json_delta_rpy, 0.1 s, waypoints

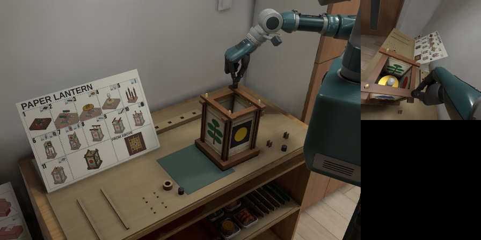R 419 -290 265, 0 0 -100, 75 66 1, 0, tips 15 40 125, 19 50 125, 7 44 70, -9 40 62, -21 39 56. Base. Camera 50 780 881, 39 -71 -58, -88 -48 0

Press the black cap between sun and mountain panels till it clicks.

{"arm": {"position": {"x": -1.1, "y": -0.2, "z": -10.2}, "rotation": {"roll": -0.1, "pitch": 0.4, "yaw": 0.1}, "thumb": {"thumb_x": 3.0, "thumb_y": 27.0, "thumb_z": -13.0}, "index": {"index_x": 4.0, "index_y": -27.0, "index_z": -15.0}, "middle": {"middle_x": 0.0, "middle_y": 0.0, "middle_z": -2.4}, "ring": {"ring_x": 0.0, "ring_y": 0.0, "ring_z": -3.0}, "little": {"little_x": 0.0, "little_y": 0.0, "little_z": -2.0}}, "base": {"forward": -0.1, "left": 0.4, "turn_left": 0.0}}
